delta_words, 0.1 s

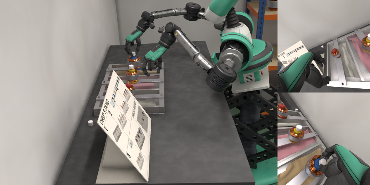R -80 699 1842, -2 100 -1, -93 -2 -37, 15, tips 15 34 123, 24 63 125, 6 64 124, -10 43 56, -22 42 51. L 20 655 1457, -1 100 0, 94 0 34, 39, tips 15 -20 124, 24 -74 126, 6 -74 125, -10 -40 66, -21 -39 59. Base. Camera 845, -3 46 89, 100 7 0

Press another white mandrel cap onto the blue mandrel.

R down 3 close 14t503523490i498488496m500489495r500500500l500500500 L right 0 open 1t500500500i500501500m500500500r500500500l499500500 B500500500
